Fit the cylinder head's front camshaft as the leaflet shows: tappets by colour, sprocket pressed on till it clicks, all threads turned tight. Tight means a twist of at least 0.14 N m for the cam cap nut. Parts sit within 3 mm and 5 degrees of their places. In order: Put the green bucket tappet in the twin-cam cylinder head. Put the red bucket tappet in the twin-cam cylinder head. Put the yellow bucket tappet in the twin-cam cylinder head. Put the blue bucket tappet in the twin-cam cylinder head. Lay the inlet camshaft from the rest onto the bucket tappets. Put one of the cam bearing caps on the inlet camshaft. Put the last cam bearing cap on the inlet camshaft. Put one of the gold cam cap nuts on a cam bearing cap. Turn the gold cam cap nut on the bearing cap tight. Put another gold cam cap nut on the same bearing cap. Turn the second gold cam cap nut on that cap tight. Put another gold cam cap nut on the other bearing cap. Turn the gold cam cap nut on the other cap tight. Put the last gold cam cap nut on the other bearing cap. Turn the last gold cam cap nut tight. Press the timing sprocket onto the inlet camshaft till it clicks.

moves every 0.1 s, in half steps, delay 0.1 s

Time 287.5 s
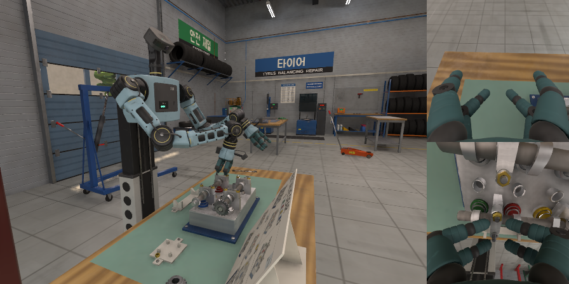C510 R510576486477597507471500404020t519482609i519518609m481518609r481483609e447531467 L569552532565571474461502408112t519566631i519434631m481478632r481523631e487540602

R450470412495526487500
R432486381493536484500
R424494365492542484500
R420496359490544483500
R420496359488544482500
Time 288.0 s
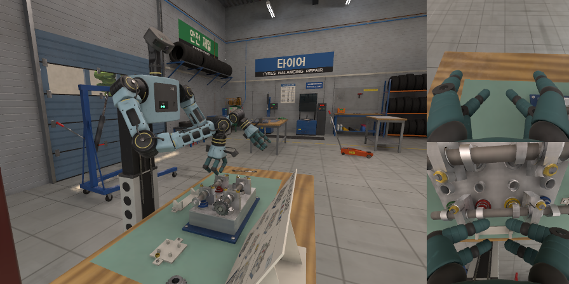C510 R499571467489599507451500413020t519482609i519518609m481518609r481482609e434534455 L569552532565571473461502408112t519566631i519434631m481478632r481523631e487540602

R420496359485544483500e385496442
R419496361485544485500e389488448
R419500361484544487500
R419508361482544486500
R420522363482546486500
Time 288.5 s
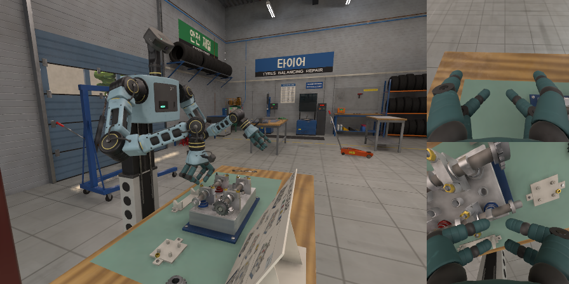C510 R483571438502600499427501432020t519482609i519518609m481518609r481482609e410534444 L569552532565571473461502408112t519566631i519434631m481478632r481523631e487540602

R420538368479546487500
R424556376479548489500
R428572382476548490500e435492510
R431588389475548492500e450500516
R434600397475546492500e466506520
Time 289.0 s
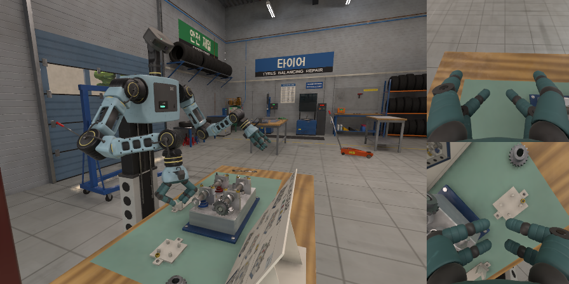C510 R468580411508598484408500460020t519482609i519518609m481518609r481482609e392532442 L569552532565571474461502408112t519566631i519434631m481478632r481523631e487540602

R438604410476544495500e484514524
R446600421478540495500e497518523
R456582439482532497500
R467562458487524499500
R481538479492514499500
